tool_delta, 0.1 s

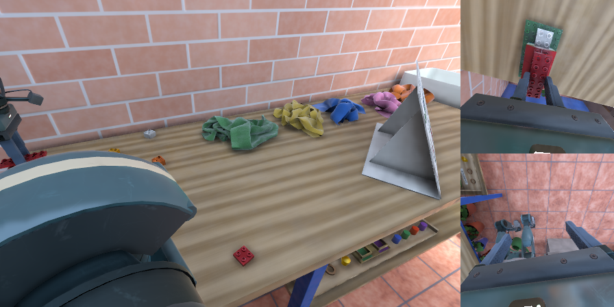R 420 168 -154, 0 100 0, 59 0 -81, 110. L -537 333 473, 1 100 -1, 45 -1 -89, 31. Base. Head 54 34. Camera 446, 0 57 82, 100 0 0

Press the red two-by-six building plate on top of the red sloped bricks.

R500500500 L501500500500500500469 B500500500
